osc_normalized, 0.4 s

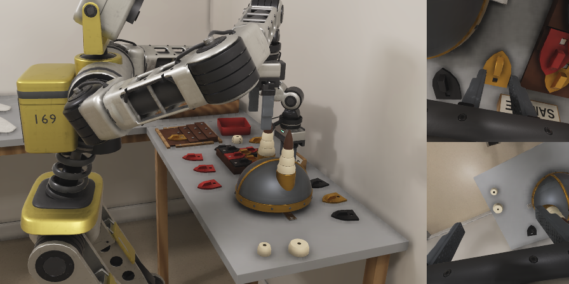R 379 -140 334, 0 0 -100, 0 100 0, 110. L 572 248 43, 0 0 -100, -22 98 0, 36. Base. Camera 146 -1084 651, 13 92 -37, 99 -13 2

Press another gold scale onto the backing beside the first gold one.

[0.000, 0.000, 0.000, 0.000, 0.000, 0.000, -1.00, 0.003, -0.001, -0.139, 0.000, 0.000, 0.000, 0.35, 0.000, 0.000, 0.000]
